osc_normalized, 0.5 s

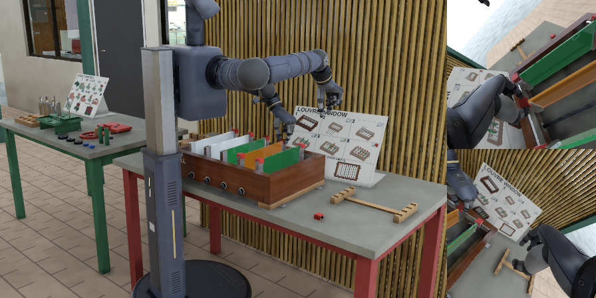R 342 -421 330, 0 0 -100, 96 30 0, 20, tips 15 22 124, 15 71 125, 7 44 74, -10 41 65, -21 39 59. L 372 -159 165, -1 0 -100, -26 97 0, 9, tips 15 -29 124, 16 -61 125, 6 -45 63, -10 -43 56, -22 -42 51. Base. Camera -855 -1612 683, 52 81 -28, 84 -54 -1

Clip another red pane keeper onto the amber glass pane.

[0.000, 0.000, 0.000, 0.000, 0.000, 0.000, 0.59, 0.000, 0.000, 0.000, 0.000, 0.000, 0.000, 0.000, 0.000, 0.000, 0.000, 0.000, 0.000, 0.000, 0.000, 0.000, 0.000, 0.000, 0.000, 0.000, 0.000, 0.000, 0.62, -0.013, 0.166, 0.043, -0.028, -0.166, 0.049, 0.000, 0.006, 0.010, 0.001, 0.007, 0.013, 0.000, 0.000, 0.000, 0.000, 0.000, 0.000]
